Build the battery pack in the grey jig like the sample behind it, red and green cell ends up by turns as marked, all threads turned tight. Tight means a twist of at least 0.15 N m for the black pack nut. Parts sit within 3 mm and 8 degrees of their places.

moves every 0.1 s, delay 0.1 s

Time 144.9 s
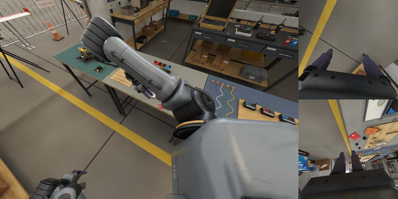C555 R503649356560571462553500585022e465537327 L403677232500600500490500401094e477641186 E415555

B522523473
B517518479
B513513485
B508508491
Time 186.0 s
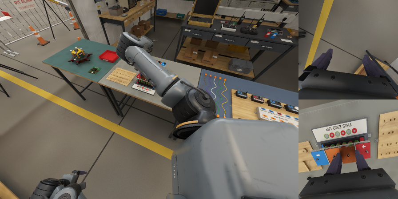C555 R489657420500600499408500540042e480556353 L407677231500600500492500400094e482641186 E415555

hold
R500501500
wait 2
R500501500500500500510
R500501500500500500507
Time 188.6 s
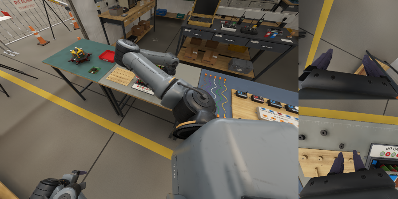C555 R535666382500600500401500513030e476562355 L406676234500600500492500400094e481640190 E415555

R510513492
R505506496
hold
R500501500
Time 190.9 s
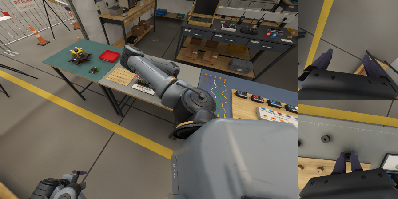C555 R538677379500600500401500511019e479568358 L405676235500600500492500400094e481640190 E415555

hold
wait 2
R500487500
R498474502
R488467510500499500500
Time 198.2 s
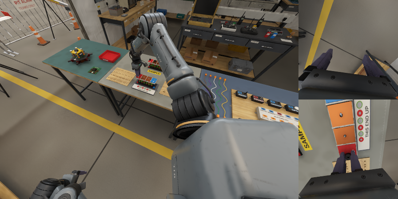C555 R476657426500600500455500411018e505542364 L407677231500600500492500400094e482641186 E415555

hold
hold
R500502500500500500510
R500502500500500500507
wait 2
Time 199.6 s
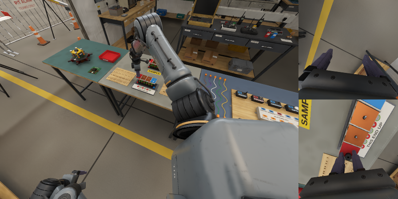C555 R476657425501600500533500406025e498543361 L407677231500600500492500400094e482641186 E415555

R500499500500449500500
R500500500500449500500
R500500500499449500500
R500500500499449500500
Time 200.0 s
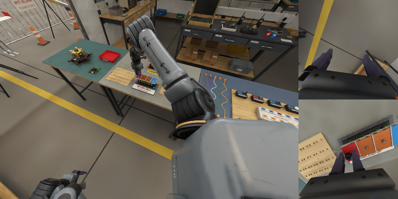C555 R476657425501600500590499456025e492546359 L407677231500600500492500400094e482641186 E415555

R500500500500449500500
R500500500500449501500
R500500500499449500500
R501500501499449500500
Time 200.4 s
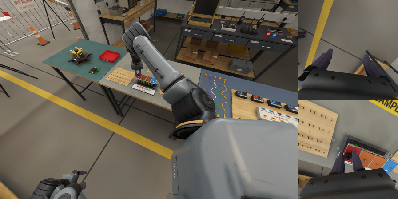C555 R476657425501600500594499533025e487552357 L407677231500600500492500400094e482641186 E415555

R500500500500449500500
R500500500500449500500
R499500500499449500500
R501500500499449501500
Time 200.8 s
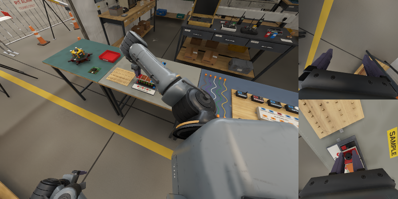C555 R475657425501600500543500590025e484558356 L407677231500600500492500400094e482641186 E415555

R501500500500449501500
R500500500500449500500
R499500500500449500500
R500500500500449500500e499507499
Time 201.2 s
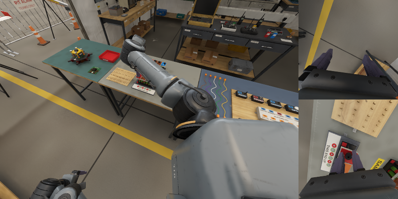C555 R475657425500600500467500594025e481565355 L407677231500600500492500400094e482641186 E415555

R501500500500449500500e502499501 Le500500500
R500500500499449500500e502496502
R500500501500449500500e501498501
R500500500500449500500e501502500
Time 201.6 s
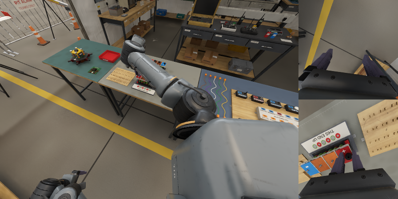C555 R476657426500600500410500544025e482564355 L407677231500600500492500400094e482641186 E415555

R500500500500448500500e500501500
R500500500500448500500e501501500
R500500500500460500500
R500500500500482500500
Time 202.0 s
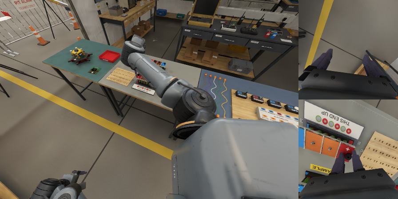C555 R476657426500600500404500474025e481566355 L407678231500600500492500400094e482642186 E415555

hold
R500500500500500500500
R501500500500500500474
hold
R500500500
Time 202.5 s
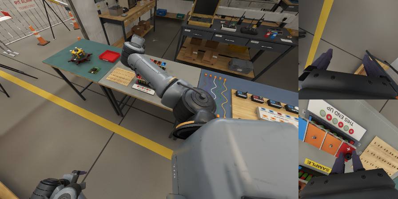C555 R476657425500600500405500470025e481566355 L407677231500600500492500400094e482641186 E415555

hold
hold
hold
hold
hold
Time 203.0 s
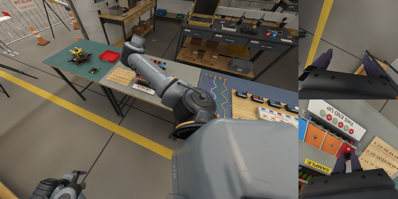C555 R476657425500600500405500470019e481566355 L407677231500600500492500400094e482641186 E415555

hold
hold
R500500500500512500500
R500500500500532500500
R500500500500546500500e506485503
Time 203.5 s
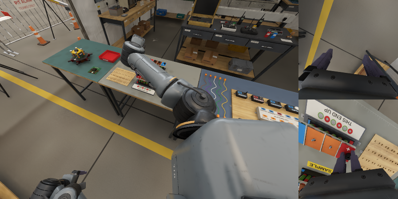C555 R476657425500600500401500484018e482565355 L407677231500600500492500400094e482641186 E415555

R500500500500551500500
R500500500500552500500
R500500500500551500500
R500500500500551500500
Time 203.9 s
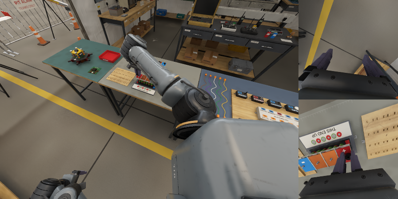C555 R476657425500600500424500565018e484557356 L407677231500600500492500400094e482641186 E415555

R501500500500551500500
R501500500500551500500e509485503
R501500500500551500500
R500500500500552500500
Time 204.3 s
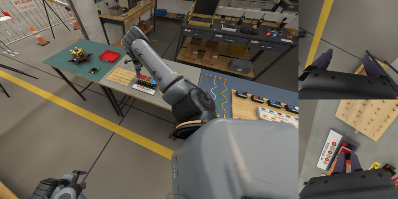C555 R476657426500600500492500600018e488551357 L407677231500600500492500400094e482641186 E415555

R500500500500551500500
R501500500500551500500e513487504
R501500500500551500500
R500500499500551500500
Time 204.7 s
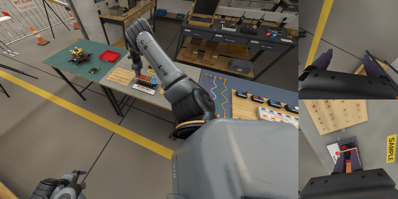C555 R476657426500600500565500576018e493546359 L407677231500600500492500400094e482641186 E415555

R500500499500551500500
R500500500500551499500
R500500500500551499500
R500500500501551500500
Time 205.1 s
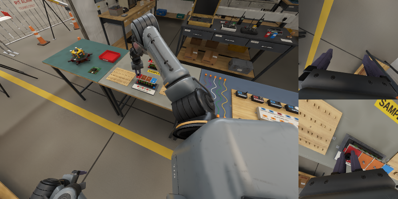C555 R475656429500600500600500507018e497542365 L406676235500600500492500400094e481640190 E415555

R500500500501551500500
R500500500500551500500e505499502
R500500500500551500500e500500500
R500500500500551500500e500500500
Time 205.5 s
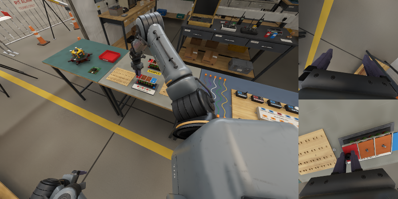C555 R475656429500600500576500435018e500541366 L405676235500600500492500400094e481640190 E415555

R500500500500551500500e500500500
R500500500500552500500e500500500
R499500500500552500500e500500500
R499500500500551500500e502500501
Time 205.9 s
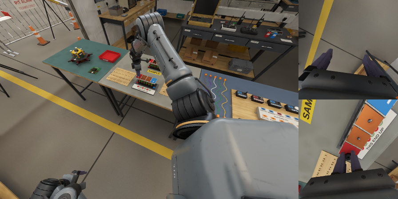C555 R476657425500600500508500400018e501542362 L407677231500600500492500400094e482641186 E415555

R499500500500551500500
R499500500500540500500
R500500500500519500500
hold
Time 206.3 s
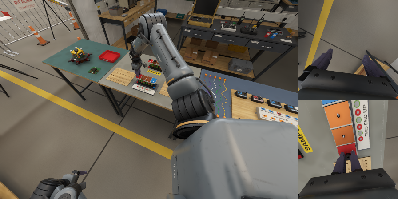C555 R476657425500600500454500411018e504542364 L407677231500600500492500400094e482641186 E415555

hold
hold
R499500500500500500510
R499500500500500500507
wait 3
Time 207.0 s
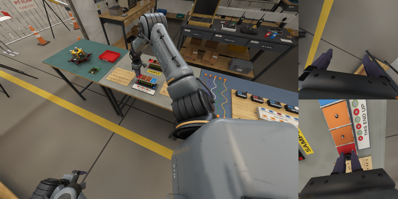C555 R475657425500600500454500411028e504542364 L407677231500600500492500400094e482641186 E415555

hold
R501500500500488500500
R501500500500467500500
R500500500500454500500
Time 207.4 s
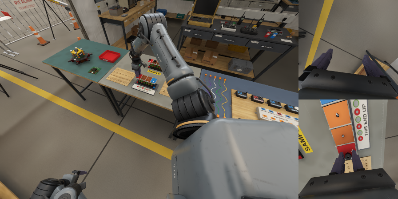C555 R476657425500600500460500408025e504542363 L407677231500600500492500400094e482641186 E415555

R500500500500449500500
R500500500500449500500
R500500500500449500500
R500500500500449500500
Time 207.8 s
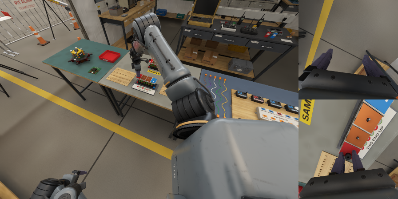C555 R476657425501600500542500409025e496544360 L407677231500600500492500400094e482641186 E415555

R500500500500449500500
R500500501500449500500
R500500500499449500500
R500500500499449500500
